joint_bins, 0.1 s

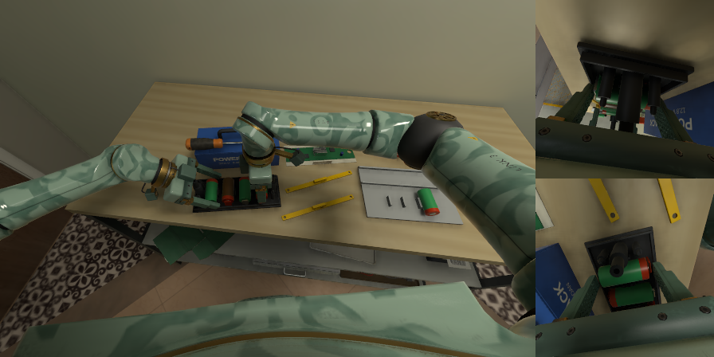R joints 76 15 -87 96 -147 109 137, 428 -14 45, 1 0 -100, -100 2 -1, 79. L joints 57 51 -76 103 -93 53 106, 430 111 30, 1 -73 -68, 100 -2 3, 82. Torso joints 319. Base. Camera 139 -7 522, 54 -5 -84, -9 -100 0

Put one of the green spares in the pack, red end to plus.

129 128 128 128 129 128 128 182 128 128 128 128 128 128 128 190 128 128 128 128
